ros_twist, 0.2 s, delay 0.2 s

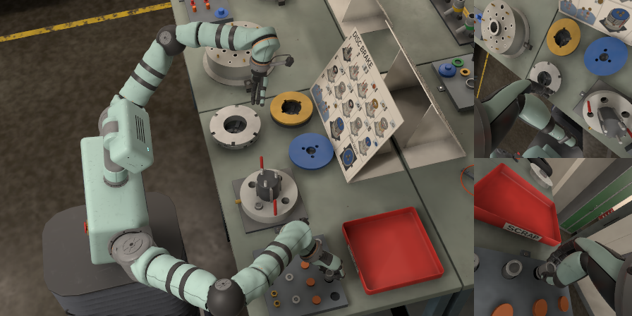R 596 -322 937, 0 0 -100, 83 -55 0, 18, tips 13 24 104, 18 55 105, 4 55 105. L 522 168 1148, -26 -68 -69, 4 -72 69, 81, tips 13 10 103, 18 -89 104, 3 -90 105. Base. Camera 281 -1041 2545, 8 59 -80, 97 -22 -7

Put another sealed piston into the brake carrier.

right_twist: {linear: {x: -0.021, y: 0.124, z: 0.107}, angular: {x: 0.01, y: 0.00, z: -0.08}}
right_gripper: {position: 0.003}
right_thumb: {thumb_x: 0.000, thumb_y: 0.000, thumb_z: 0.000}
right_index: {index_x: 0.000, index_y: 0.000, index_z: 0.000}
right_middle: {middle_x: 0.000, middle_y: 0.000, middle_z: 0.000}
left_twist: {linear: {x: 0.000, y: 0.000, z: 0.000}, angular: {x: 0.00, y: 0.00, z: 0.00}}
left_gripper: {position: 0.081}
left_thumb: {thumb_x: 0.000, thumb_y: 0.000, thumb_z: 0.000}
left_index: {index_x: 0.000, index_y: 0.000, index_z: 0.000}
left_middle: {middle_x: 0.000, middle_y: 0.000, middle_z: 0.000}
cmd_vel: {linear: {x: 0.000, y: 0.000}, angular: {z: 0.00}}
